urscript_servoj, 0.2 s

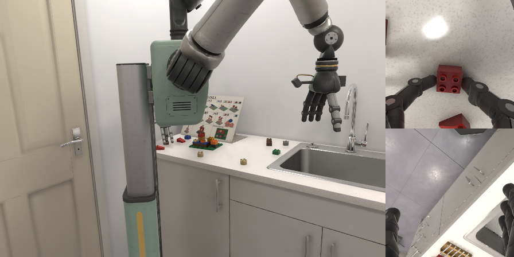R joints -32 145 40 120 -59 33 73, 463 -231 293, 0 0 -100, 0 100 0, 126, tips 0 -75 145, 23 74 147, 0 74 147, -23 74 147. L joints 103 67 107 97 62 3 27, -39 666 24, 2 -3 -100, -18 98 -3, 29, tips 0 23 145, 23 -100 132, 0 -24 146, -23 -103 129. Torso joints 853. Base. Camera 24 -1033 468, 6 97 -22, 100 -7 -3
servoj([-0.5664, 2.5241, 0.6983, 2.0880, -1.0372, 0.5829, 1.2751]) # right
rq_move(0) # right
set_thumb([0.000, -0.075, 0.145]) # right
set_index([0.023, 0.074, 0.147]) # right
set_middle([0.000, 0.074, 0.147]) # right
set_ring([-0.023, 0.074, 0.147]) # right
servoj([1.8008, 1.1758, 1.8670, 1.6878, 1.0853, 0.0536, 0.4701]) # left
rq_move(196) # left
set_thumb([0.000, 0.023, 0.145]) # left
set_index([0.023, -0.100, 0.132]) # left
set_middle([0.000, -0.024, 0.146]) # left
set_ring([-0.023, -0.103, 0.129]) # left
set_torso([0.853])
set_base([0.000, 0.000, 0.0000])

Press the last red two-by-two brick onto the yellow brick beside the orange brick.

servoj([1.8000, 1.1657, 1.8621, 1.6973, 1.0902, 0.0527, 0.4625]) # left
rq_move(229) # left
set_thumb([0.000, 0.014, 0.142]) # left
set_index([0.023, -0.101, 0.131]) # left
set_middle([0.000, -0.009, 0.142]) # left
set_ring([-0.023, -0.101, 0.131]) # left
set_base([0.000, 0.000, 0.0002])
